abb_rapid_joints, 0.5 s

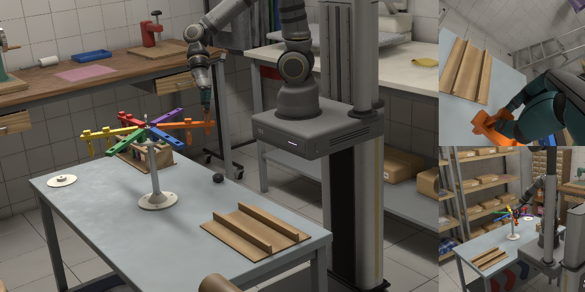R joints 48 -4 26 127 47 60 -111, 382 -9 275, 5 -1 -100, 47 88 2, 4, tips 13 29 104, 13 53 105, 5 37 53. Torso joints 580. Base. Camera 1199 1418 775, -48 -81 -35, -84 54 -9
MoveAbsJ [48.0,-4.1,25.9,127.2,47.1,59.6,-110.8], vmax, fine, tool0;
g_MoveTo 3.6;
Set_thumb [12.7,28.8,104.0];
Set_index [12.9,52.5,104.8];
Set_middle [5.5,37.4,52.8];
Set_torso [580.0];
Set_base [0.0,0.0,0.0];

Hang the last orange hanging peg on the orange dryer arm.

MoveAbsJ [47.7,-0.4,25.5,129.4,48.8,55.4,-115.3], vmax, fine, tool0;
g_MoveTo 0.0;
Set_thumb [13.2,38.5,101.2];
Set_index [14.4,42.6,101.8];
Set_middle [5.4,36.9,53.1];
Set_base [0.2,-0.2,0.0];
